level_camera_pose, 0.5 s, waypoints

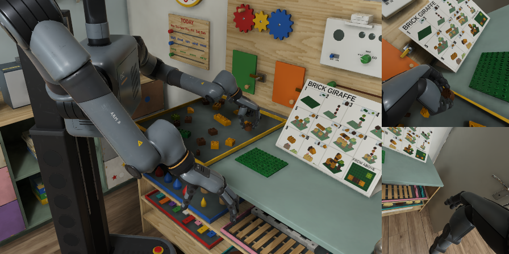R 36 575 673, 0 100 0, 99 0 -12, 96, tips 17 -13 122, 29 106 123, 6 107 125, -18 107 121. L 232 679 1303, 1 100 -1, -99 1 -13, 23, tips 16 -25 123, 25 -64 125, 6 -64 124, -14 -42 57. Base. Camera 1464, -1 47 89, 100 1 0
R509644418500600500599500488096t500500500i500500500m500500500r500500500 L558670576501600499401501487023t500500500i500500500m500500500r500500500 B500500500

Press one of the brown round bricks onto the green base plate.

L576671543502600497400502503009t506461483i498521491m500518492r500501500
